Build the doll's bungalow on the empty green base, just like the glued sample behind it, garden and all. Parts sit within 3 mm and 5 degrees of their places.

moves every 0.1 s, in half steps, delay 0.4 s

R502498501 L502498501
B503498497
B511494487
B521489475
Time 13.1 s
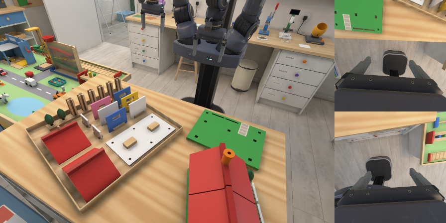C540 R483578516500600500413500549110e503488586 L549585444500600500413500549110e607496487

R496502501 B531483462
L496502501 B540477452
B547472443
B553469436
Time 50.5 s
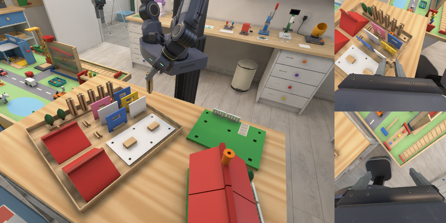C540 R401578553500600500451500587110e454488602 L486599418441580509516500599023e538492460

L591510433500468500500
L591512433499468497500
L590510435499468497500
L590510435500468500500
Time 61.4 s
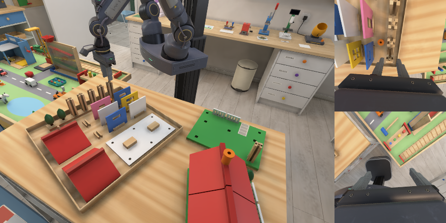C540 R401578553500600500451500587110e454488602 L433615443500600500427500568035e484500462

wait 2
L502514501
L502532501
L504542501
L504544501
L504536501
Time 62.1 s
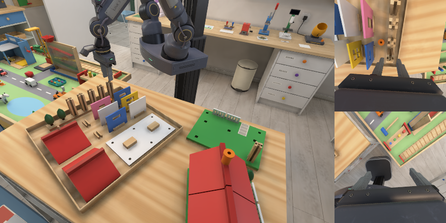C540 R401578553500600500451500587110e454488602 L433615443500600500427500568035e484500462

L502524501
L501512503
hold
hold
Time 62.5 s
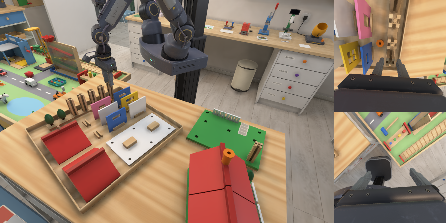C540 R401578553500600500451500587110e454488602 L433624443500600500427500568035e479504460

hold
L502498501500500500465
hold
hold
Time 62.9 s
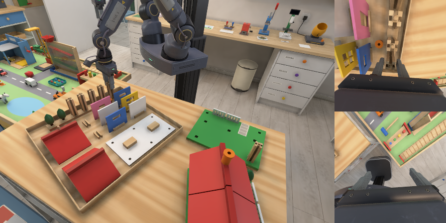C540 R401578553500600500451500587110e454488602 L433627443500600500427500568035e477506460

hold
hold
hold
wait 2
L502480501
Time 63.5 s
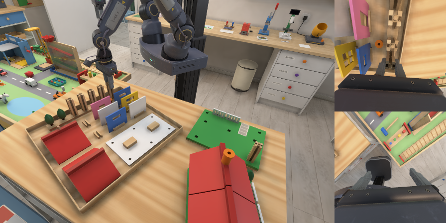C540 R401578553500600500451500587110e454488602 L433627443500600500427500568023e477506460

L503458499
L514434492500498500500
L527422484
L543414475500498500500
L555420467
L568432459501496498500
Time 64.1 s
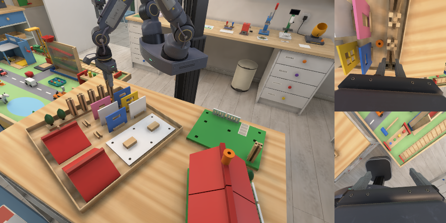C540 R401578553500600500451500587110e454488602 L433623443500600500427500568023e480503460

L579450452
L586474446500496500500
L589492443500496500500
L594500441500494500500
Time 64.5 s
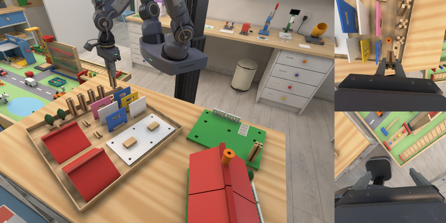C540 R401578553500600500451500587110e454488602 L441606438499600500426500567023e495495462

L596500441
L593502443498496499500
L596504441498494499500
L593508443
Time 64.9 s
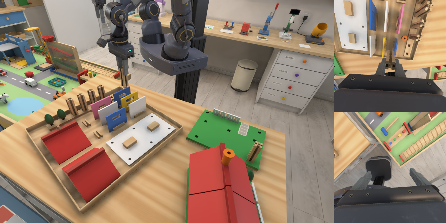C540 R401578553500600500451500587110e454488602 L459599427500600500424500565023e510491460

L591510444500496500500
L593512443501494498500
L592512442
L594514441498496499500
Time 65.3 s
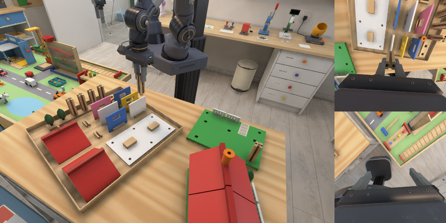C540 R401578553500600500451500587110e454488602 L479600414500600500421500562023e519491459

L593512443498496499500
L593512443500496500500
L595514443500494500500
L593514443
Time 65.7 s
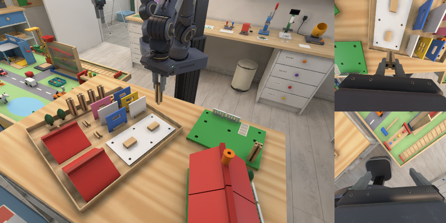C540 R401578553500600500451500587110e454488602 L499603402500600501419500559023e522493456

L593512443498496499500
L593512445498496499500
L593512445498494499500
L591512444
